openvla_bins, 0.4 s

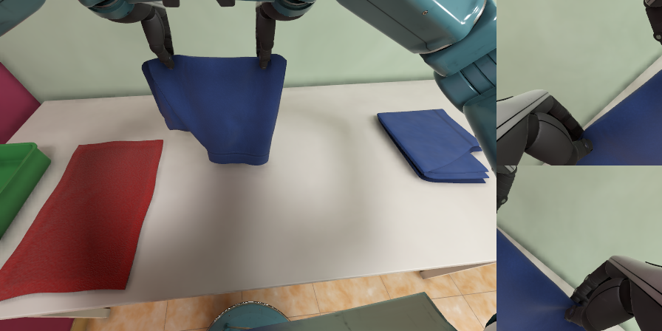R 30 -208 387, -5 47 88, -5 -88 46, 1, tips 16 39 124, 20 56 126, 5 55 126. L -153 -201 380, 2 46 89, 6 88 -46, 1, tips 17 -42 122, 16 -59 124, 4 -57 124. Base. Head -10 52. Camera 1288, 0 -62 -79

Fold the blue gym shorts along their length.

131 154 107 133 128 128 0 128 128 128 128 128 128 128 128 128 131 154 107 132 128 128 0 128 128 128 128 128 128 128 128 128 128 128 128 128 128
